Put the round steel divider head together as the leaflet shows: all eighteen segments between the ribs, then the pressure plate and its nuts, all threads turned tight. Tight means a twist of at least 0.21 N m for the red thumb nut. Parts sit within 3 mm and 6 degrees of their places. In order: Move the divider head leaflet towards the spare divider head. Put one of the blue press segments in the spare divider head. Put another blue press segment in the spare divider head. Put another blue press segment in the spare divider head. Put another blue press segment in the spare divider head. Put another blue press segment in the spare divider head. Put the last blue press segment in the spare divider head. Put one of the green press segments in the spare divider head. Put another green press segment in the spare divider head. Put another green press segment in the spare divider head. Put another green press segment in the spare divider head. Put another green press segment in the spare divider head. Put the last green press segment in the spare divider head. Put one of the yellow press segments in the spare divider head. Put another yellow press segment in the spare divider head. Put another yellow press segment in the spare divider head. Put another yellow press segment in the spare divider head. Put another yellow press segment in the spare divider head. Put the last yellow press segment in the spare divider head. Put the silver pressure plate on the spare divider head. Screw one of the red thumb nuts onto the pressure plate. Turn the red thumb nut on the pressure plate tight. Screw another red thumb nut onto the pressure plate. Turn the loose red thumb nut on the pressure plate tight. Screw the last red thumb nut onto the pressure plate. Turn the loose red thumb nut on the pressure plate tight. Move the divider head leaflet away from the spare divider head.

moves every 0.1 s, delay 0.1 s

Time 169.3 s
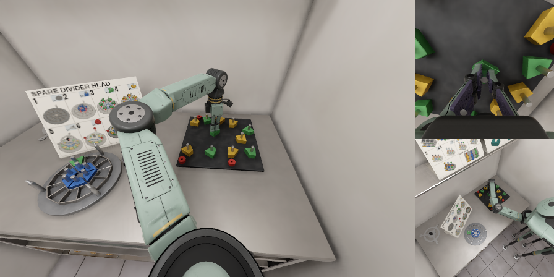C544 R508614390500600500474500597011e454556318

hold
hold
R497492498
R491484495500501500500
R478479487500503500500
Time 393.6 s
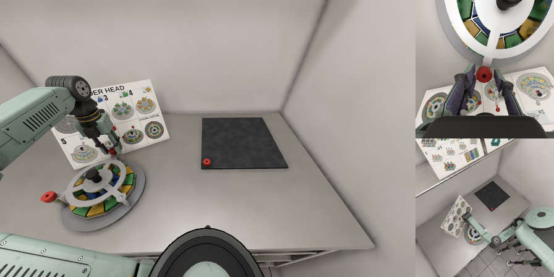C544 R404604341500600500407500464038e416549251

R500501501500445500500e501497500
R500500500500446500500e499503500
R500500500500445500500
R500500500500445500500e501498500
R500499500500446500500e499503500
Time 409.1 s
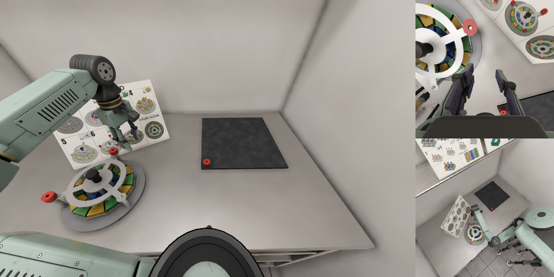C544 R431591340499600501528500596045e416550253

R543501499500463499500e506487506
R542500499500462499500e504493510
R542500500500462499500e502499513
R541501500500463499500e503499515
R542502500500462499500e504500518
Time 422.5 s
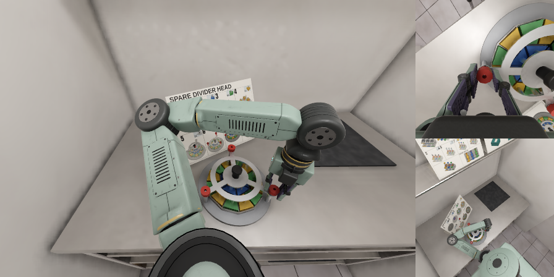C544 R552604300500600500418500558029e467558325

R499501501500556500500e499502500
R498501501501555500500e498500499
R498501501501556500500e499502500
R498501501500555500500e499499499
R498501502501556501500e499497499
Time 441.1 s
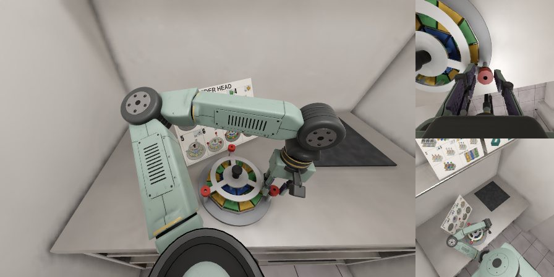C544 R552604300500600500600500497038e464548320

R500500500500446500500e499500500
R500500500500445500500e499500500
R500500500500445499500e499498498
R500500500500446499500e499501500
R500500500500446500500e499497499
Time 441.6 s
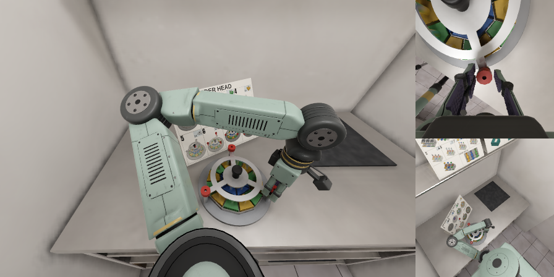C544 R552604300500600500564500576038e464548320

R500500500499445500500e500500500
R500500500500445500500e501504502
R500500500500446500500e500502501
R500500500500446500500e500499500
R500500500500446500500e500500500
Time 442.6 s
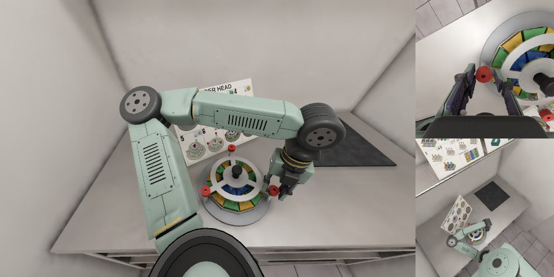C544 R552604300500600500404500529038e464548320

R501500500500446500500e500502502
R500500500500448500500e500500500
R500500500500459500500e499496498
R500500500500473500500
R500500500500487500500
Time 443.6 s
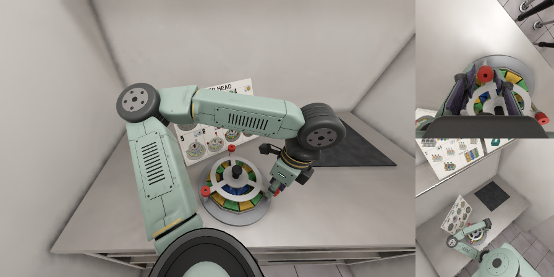C544 R552604300500600500427500432038e464546319

hold
hold
hold
R501500501500500500492
hold
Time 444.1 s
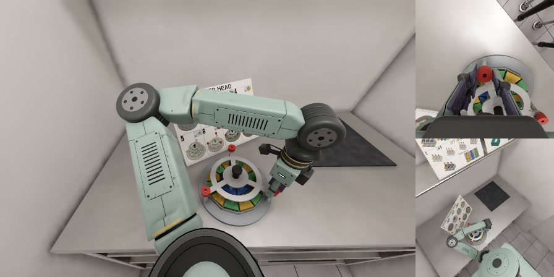C544 R552604300500600500427500432030e464546319

hold
hold
hold
R501500501500522500500
R501500501500544500500e505527514
R501500501500554500500
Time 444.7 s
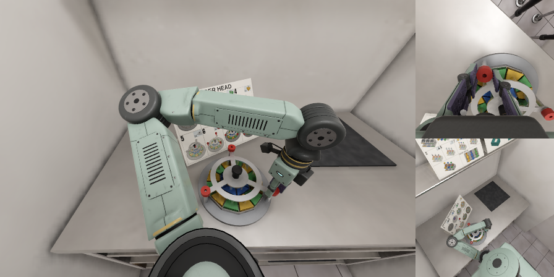C544 R552604300500600500414500449030e464547320

R500500500500554500500
R500500500500555500500e503514506
R499500500500554500500e501506502
R499500500500555500500e499501500
R499500500500554500500e498499499
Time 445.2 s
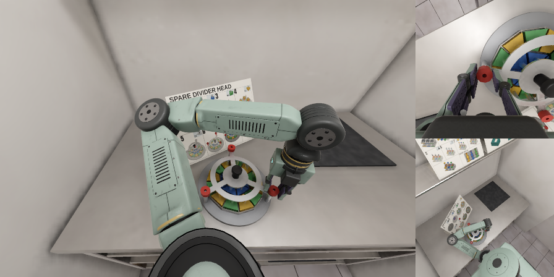C544 R552604300500600500410500544030e467558325

R498500500500554500500e499503500
R498500500500554500500e499503500
R497500500500554501500e500503501
R497500501500553501500e498496498
R497500501500555501500e499499499
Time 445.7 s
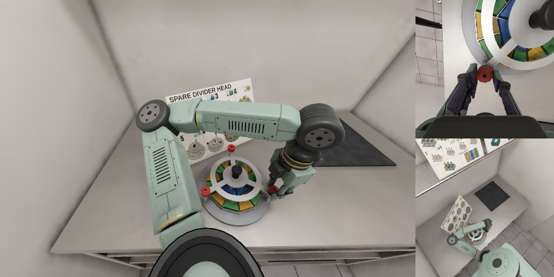C544 R553604300501600500488500599030e467559325

R497500502501555501500e499499499
R497500502501554501500e499497499
R497500502501554501500e500497499
R498500502501554501500e499496499
R498500503501553501500e500497499
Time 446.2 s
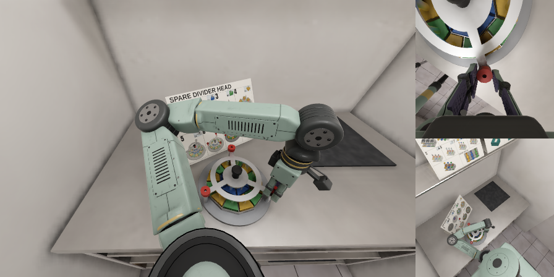C544 R553604299501600499577500564030e467559325

R498500503502554501500e499499500
R498500503502555500500e499497498
R498499503501554500500e499499499
R498499503501555500500e499501500
R499499503501554500500e500504502
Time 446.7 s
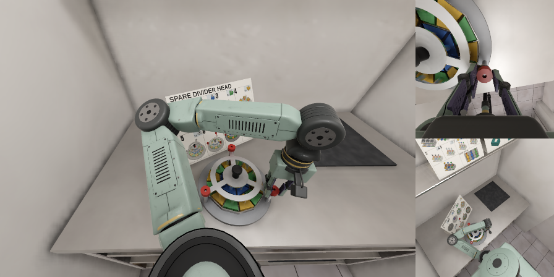C544 R552604299500600499595500470030e467558325

R499499503501554500500e498497499
R499499503501555499500e498498498
R499499503501552499500e497498498
R500499503501541499500e499501500
R500499503501527500510
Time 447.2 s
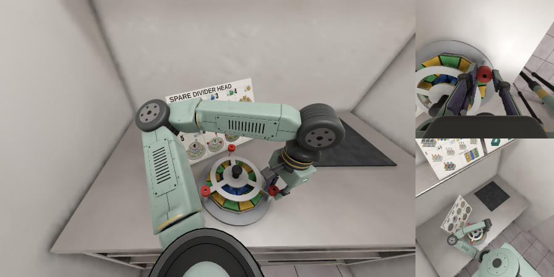C544 R552604299500600499530499405030e467559325

R500499503501512500508
hold
hold
hold
hold
R500500500500478500500
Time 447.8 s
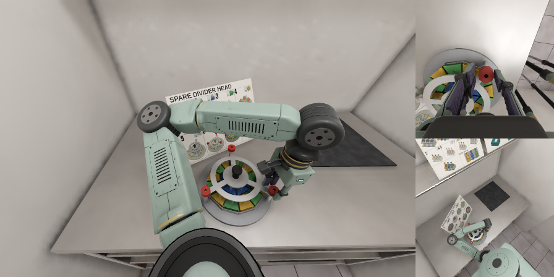C544 R552604300500600500514500401038e467560326

R500500500500456500500
R500500500500446500500
R500500500500447499500
R500500500500445499500e495484491
R500500499500445500500e497491496
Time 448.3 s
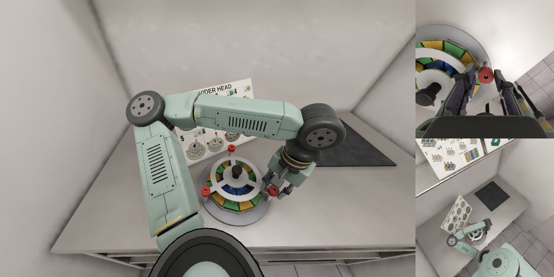C544 R552604300500600500574500433038e465550321

R500500500499446500500e499498499
R500500501500446500500e499500500
R500500500500446499500e498498498
R500499500500446500500e499500500
R500499500500446500500e501504502
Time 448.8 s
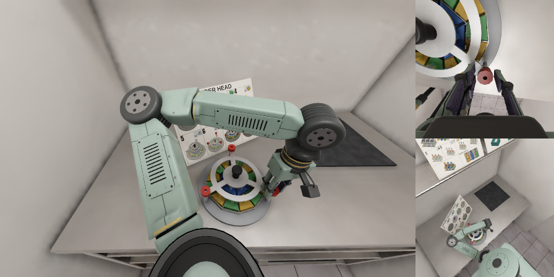C544 R552604300500600500596500527038e464548320

R500500500500446500500e500502501
R500500500500446500500e500502501
R500500500500446500500e499498499
R500500500500446500500e500499499
R500500500500446500500e500500500
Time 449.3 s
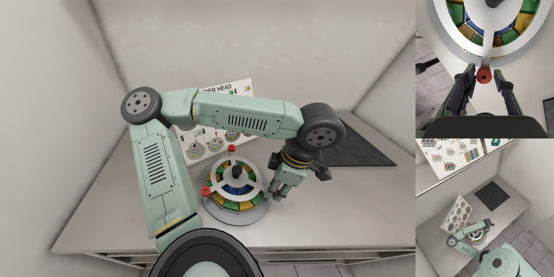C544 R552604300500600500530500595038e464548320

R500500500500446500500e499498499
R500500500500446500500e500500500
R500500500500447500500e501505503
R500500500500446500500e500501501
R500500500500446500500e500501500
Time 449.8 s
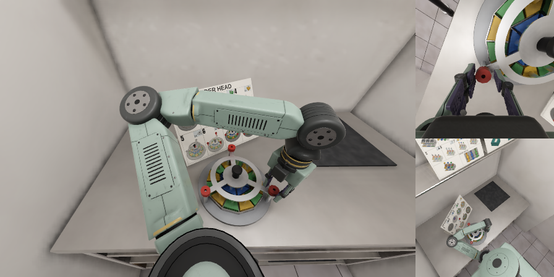C544 R552604300500600500437500578038e464549320

R500500500500446500500e500499499
R500500500500445500500e500499500
R500500500500446500500e500499500
R500500499500447500500e500497498
R500500500500448500500e501501500
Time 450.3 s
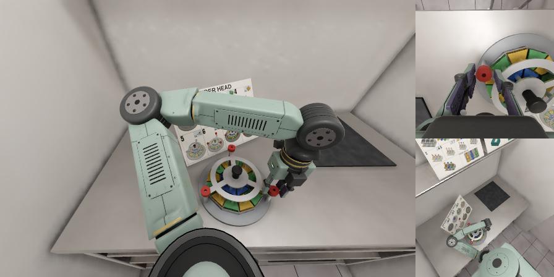C544 R552604300500600500401500489038e464548320

R500500500500460500500e500502501
R500500500500474500500
R500500500500487500500
hold
hold
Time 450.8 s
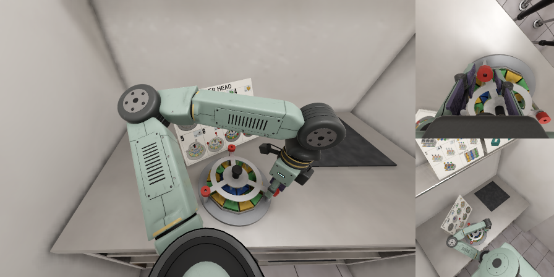C544 R552604300500600500426500433038e464547319

R500500500500501500462
R500500500
hold
hold
hold
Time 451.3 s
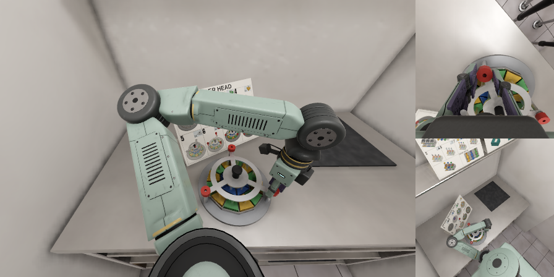C544 R552604300500600500425500433031e464547319

hold
hold
hold
R501500501500522500500
R501500501500544500500e506526513
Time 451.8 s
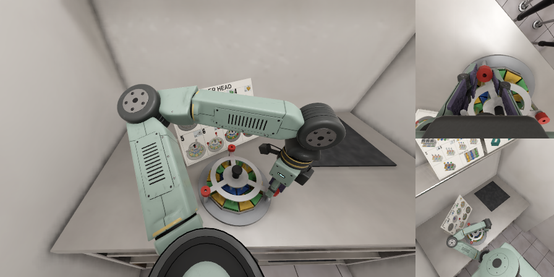C544 R552604300500600500425500433030e464547319

R500500501500554500500
R500500500500555500500
R500500500500555500500e503511505
R500500500500555500500e501506503
R499500500500554500500e500503501
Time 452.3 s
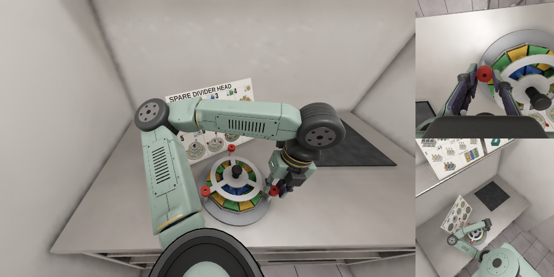C544 R552604300500600500401500517030e467558325

R499500500500555500500e499501500
R498500500500555500500e499500499
R498500500500555500500e498497498
R498500501500554501500e499500500
R497500501501555501500e499498499
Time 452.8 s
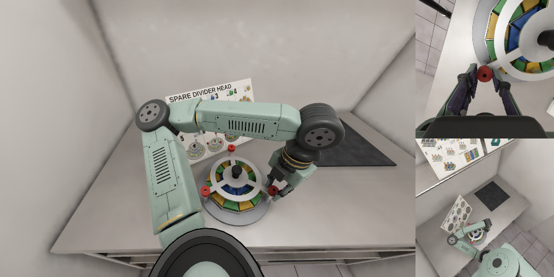C544 R553604300501600500460500592030e467559325

R497500501501554501500e498498499
R498500502501554501500e499499500
R498500502501554501500e499497499
R498500502501555501500e499499500
R498500502501554501500e499497499
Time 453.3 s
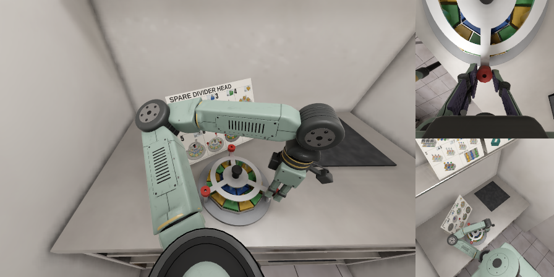C544 R553604300501600500556500583030e467559325

R498500503501553501500e500502501
R498500503501554500500e499499499
R498500503501554500500e498496498
R498500503502555500500e499501500
R498500503502552500500e498497498
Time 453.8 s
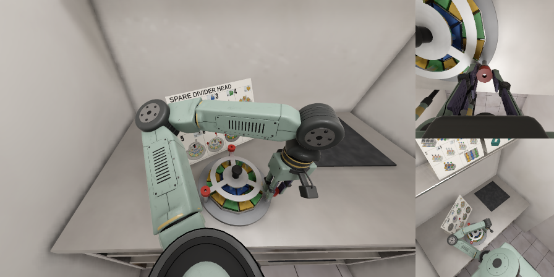C544 R553604299500600499600500498030e467559325

R499499503501543500500e498497499
R499499503501534500500
R499499503501527500500e498496498
R499499503501525500500e497491496
R499499503501523500500
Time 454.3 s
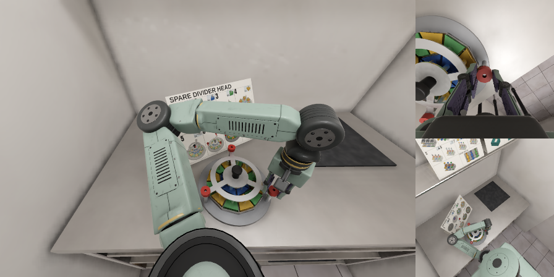C544 R552604299500600499573499432030e467559325

R499499503501521500500
R499499503501518500500e499498499
R500499503501516500500e496489496
R500499503501513500500
R499499503501510500500
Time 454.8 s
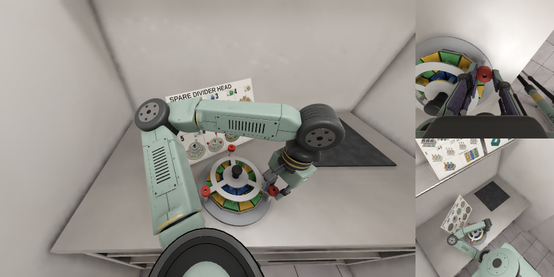C544 R552604299500600499544499410030e467558325

R499499503501506500500
hold
hold
R500500500500500500500
hold
hold
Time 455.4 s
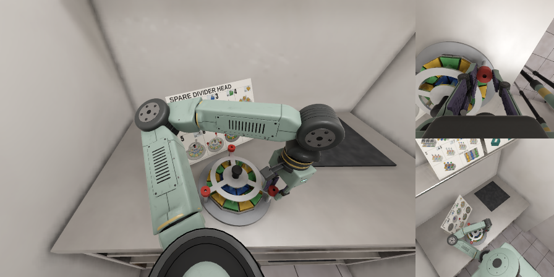C544 R552604299500600499535499406029e467558325

hold
R500500500
hold
hold
hold
R500500500500500500512
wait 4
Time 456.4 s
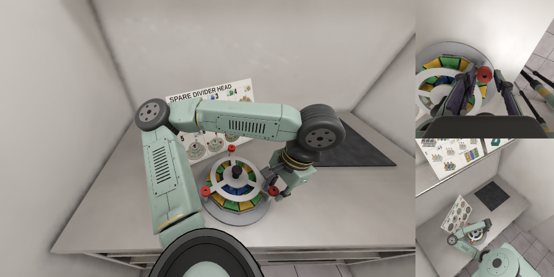C544 R552604299500600499535500406041e467558325

hold
R500493501501500500500
R499485503
R498480505
R495477508
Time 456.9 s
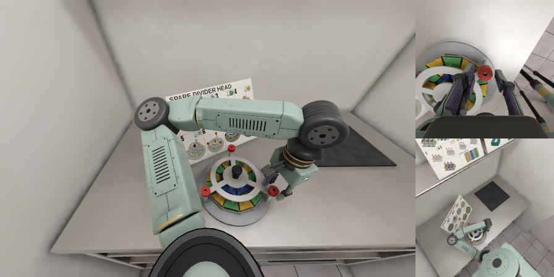C544 R552601300500600500535500406042e467557325

R491468512
R487460517
R484457520500496499500
R483461521500492498508e483488487
R485469519500487497500
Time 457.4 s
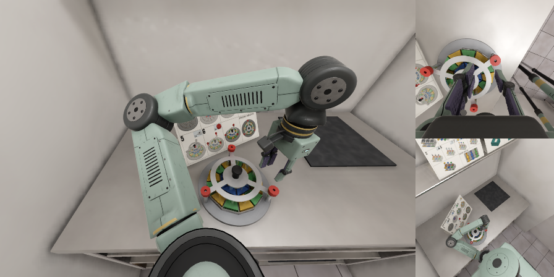C544 R547583307501600500537500407042e462552321

R487476517500483496500
R487480516499481495500
R487481517499481495500
R487482517499482495500
R486482517498482496500
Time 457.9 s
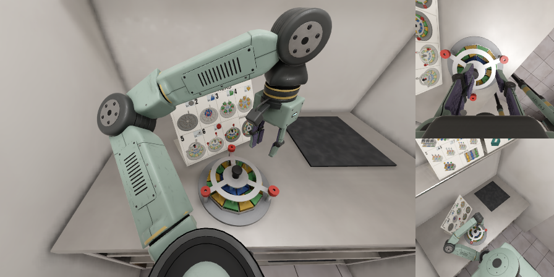C544 R539570316509600500562495422047e453549314

R485483517498482496500
R485484518498481495500e485494485
R485485518497481495500
R485487517497482495500
R485488518497482495500
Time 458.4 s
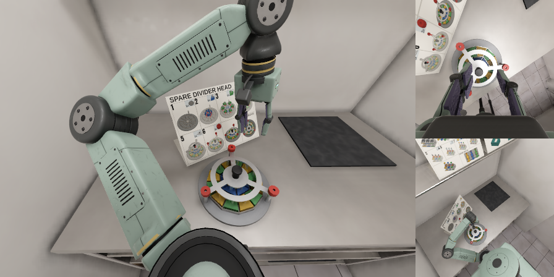C544 R532561325518598500584485448050e445547307

R484488519497482495500
R484488520496482495500
R485489520496482495500
R484490520495482495500
R484491519495482495500
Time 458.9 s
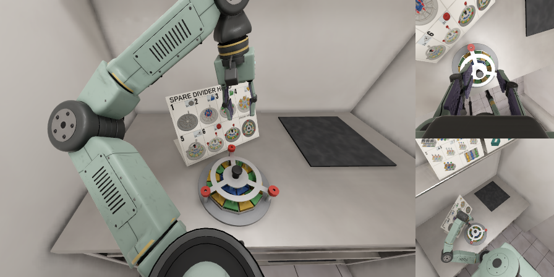C544 R523554336527596501594474480050e440546302

R484492520495482495500
R484492519495483495500e494496491
R484493519494482495500
R484494519494483495500
R485495520494483495500
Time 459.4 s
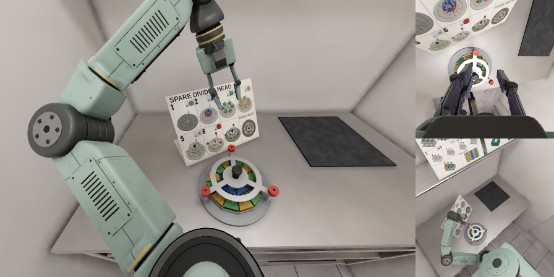C544 R514550347536593501592464517050e436546297

R485495520493483495500
R485496519493483495500
R485496519493483495500
R485497519493483495500
R486498519492484495500
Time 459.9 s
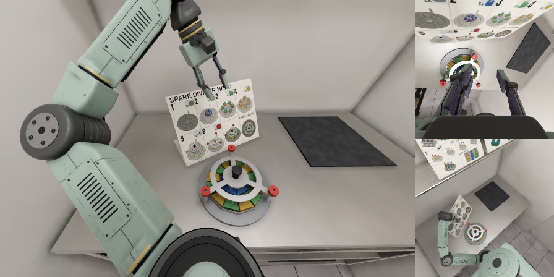C544 R506547357545590502578460549050e436545296

R487498519492484495500
R487499519491484495500
R487499519491483495500
R488499518491484495500
R489499517491484495500
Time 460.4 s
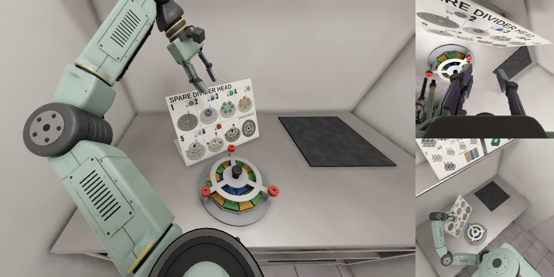C544 R499547366552586502558464573050e436545297

R489500518490484495500
R490501518490485495500
R491502517490485495500
R491502516490485495500
R491502516489485495500
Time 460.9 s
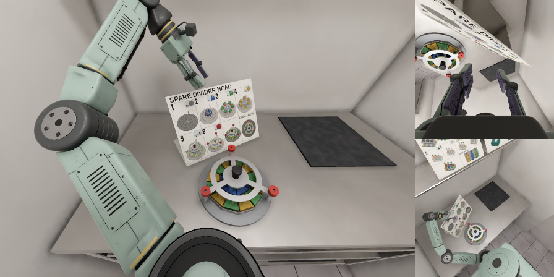C544 R493547375559581502531475592050e439546300

R492503515489485495500
R493503515489485495500
R494503514489486495500
R496503513489487495500
R498503508493492497500
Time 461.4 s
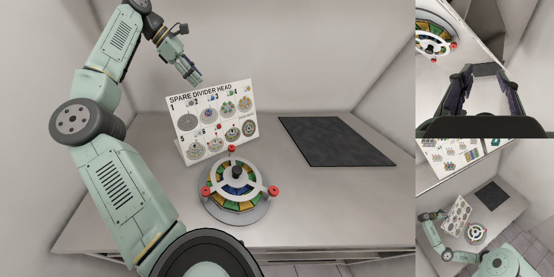C544 R489548383566575503503494600050e441547304

R499501503
R500499500500499500500
hold
R500500500
R500501501499500499500
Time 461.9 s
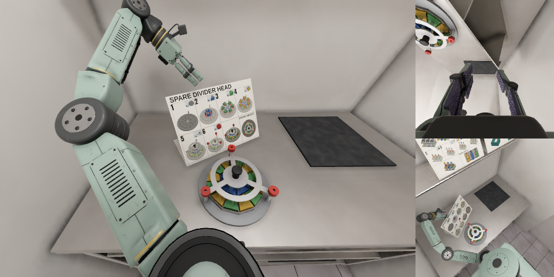C544 R489549385568573503496500600050e442547305

R499502505495495498500
R498503510490489496500
R498504512488487495500
R499505511487487494500
R500504510487487494500
